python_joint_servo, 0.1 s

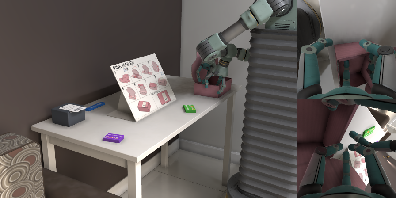R joints 27 1 -28 80 81 -102 -31, 470 72 860, -3 65 -76, -5 76 65, 15, tips 0 -18 147, 12 7 147, -13 7 146. L joints 51 22 -95 110 65 -107 -15, 396 62 824, 31 4 -95, 74 62 27, 75, tips 0 45 146, 41 -23 146, -38 -22 147. Torso joints 493. Base. Camera -510 1855 1373, 59 -75 -30, -79 -61 0
right.servo_j([0.472, 0.016, -0.497, 1.393, 1.417, -1.773, -0.538])
right.gripper.move(0.015)
right.move_thumb(0.000, -0.018, 0.147)
right.move_index(0.012, 0.007, 0.147)
right.move_middle(-0.013, 0.007, 0.146)
left.servo_j([0.883, 0.386, -1.666, 1.922, 1.130, -1.865, -0.257])
left.gripper.move(0.075)
left.move_thumb(0.000, 0.045, 0.146)
left.move_index(0.041, -0.023, 0.146)
left.move_middle(-0.038, -0.022, 0.147)
torso.move(0.493)
base.move(0.000, 0.000, 0.000)

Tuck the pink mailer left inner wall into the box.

right.servo_j([0.471, 0.011, -0.499, 1.447, 1.430, -1.827, -0.467])
right.gripper.move(0.035)
right.move_thumb(0.000, -0.048, 0.153)
right.move_middle(-0.013, 0.007, 0.147)
left.servo_j([0.942, 0.392, -1.654, 2.015, 1.249, -1.975, -0.166])
left.gripper.move(0.073)
left.move_index(0.038, -0.022, 0.146)
left.move_middle(-0.039, -0.022, 0.147)
